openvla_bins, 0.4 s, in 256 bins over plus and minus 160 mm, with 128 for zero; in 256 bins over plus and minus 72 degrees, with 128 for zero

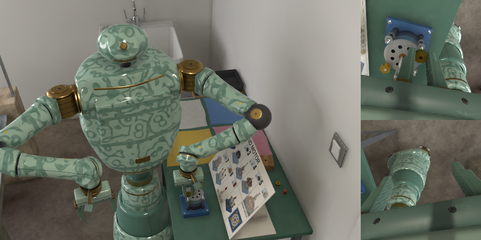R -279 314 1300, 3 77 64, -94 23 -24, 98. L 32 293 1535, 2 77 64, -99 12 -12, 19. Base. Camera 1335, -2 -77 -63

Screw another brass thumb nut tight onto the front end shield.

128 128 128 128 128 128 226 127 128 129 128 128 128 31 128 128 128
